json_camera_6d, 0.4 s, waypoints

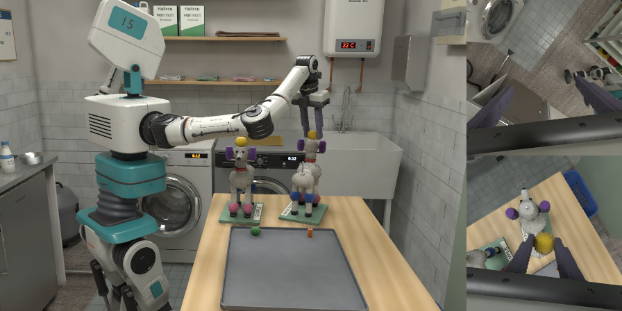R 289 -76 1481, 18 88 45, 73 18 -65, 42. L -485 -346 2020, -1 97 26, 68 19 -71, 128. Base. Camera 621, 1 -97 -25
{"right": {"position": [0.289, -0.076, 1.481], "rotation": [0.655, -0.442, 0.612, 0.734, 0.184, -0.654], "gripper": 0.042}, "left": {"position": [-0.485, -0.346, 2.020], "rotation": [0.731, -0.170, 0.661, 0.682, 0.192, -0.705], "gripper": 0.128}, "base": [0.000, 0.000, 0.000]}

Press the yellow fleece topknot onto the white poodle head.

{"right": {"position": [0.301, -0.109, 1.552], "rotation": [0.831, -0.429, 0.354, 0.478, 0.226, -0.849], "gripper": 0.027}, "left": {"position": [-0.485, -0.345, 2.020], "rotation": [0.731, -0.170, 0.661, 0.682, 0.191, -0.706], "gripper": 0.128}, "base": [0.000, 0.000, 0.000]}
